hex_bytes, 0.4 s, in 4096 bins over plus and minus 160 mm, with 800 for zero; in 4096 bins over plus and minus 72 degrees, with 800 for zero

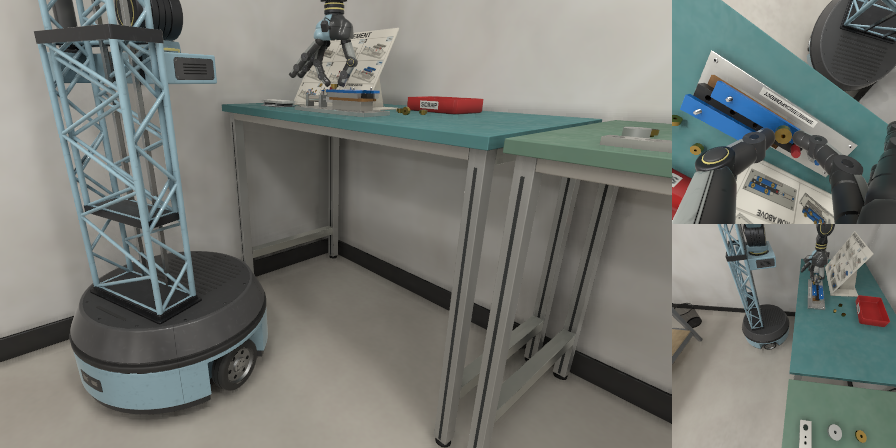R -5 -1 1296, 1 100 1, -94 0 34, 23, tips 0 -24 177, 30 126 155, 0 22 179, -30 126 156. Base. Camera 951, 0 35 94, 100 -1 0

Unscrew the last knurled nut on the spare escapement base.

7FE8067F97FB809CB4CA98007F87F78007F380E8008067FD800800800800800800
